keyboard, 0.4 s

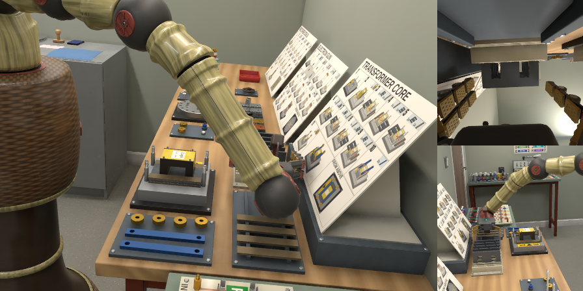R 149 425 905, 3 18 98, -100 0 4, 131. Base. Camera 498, 4 41 91, 100 -9 0

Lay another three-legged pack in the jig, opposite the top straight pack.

> r1 w1
